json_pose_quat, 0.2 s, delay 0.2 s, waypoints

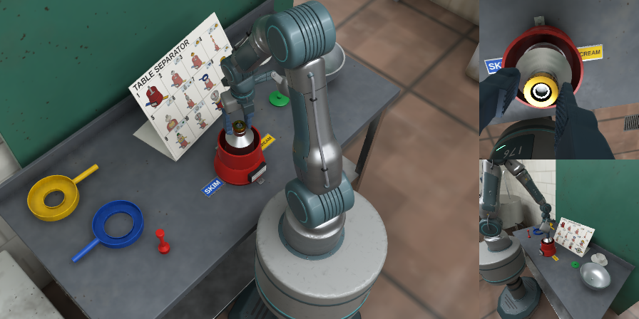R 349 -219 210, -4 -7 -100, -62 -78 8, 46. Base. Camera -122 645 1442, 28 -49 -82, -87 -49 0
{"arm": {"position": [0.349, -0.219, 0.210], "rotation": [0.041, 0.943, -0.330, -0.008], "gripper": 0.046}, "base": [0.000, 0.000, 0.000]}

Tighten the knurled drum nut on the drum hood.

{"arm": {"position": [0.347, -0.216, 0.210], "rotation": [0.040, 0.905, -0.422, -0.013], "gripper": 0.033}, "base": [0.000, 0.001, 0.000]}
